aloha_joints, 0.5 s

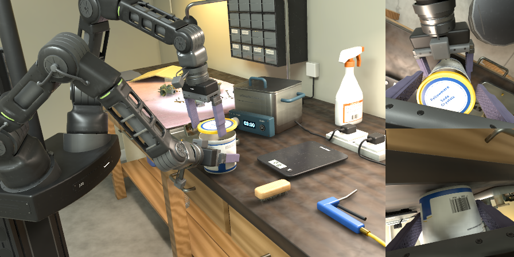R joints -14 49 -8 107 92 48 -151, 537 127 39, 19 90 -38, -98 21 1, 102. L joints -55 33 -43 94 -5 64 76, 521 99 139, 7 12 -99, -85 53 0, 107. Torso joints 539. Camera 913 -973 537, -36 87 -33, 93 34 -11
[-0.960, 0.581, -0.756, 1.646, -0.095, 1.112, 1.326, 0.97, -0.250, 0.849, -0.142, 1.862, 1.599, 0.842, -2.627, 0.92, 0.539]

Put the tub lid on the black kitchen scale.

[-0.802, 0.649, -0.689, 1.493, -0.084, 1.122, 1.081, 0.86, -0.246, 0.851, -0.139, 1.864, 1.607, 0.846, -2.641, 1.00, 0.539]
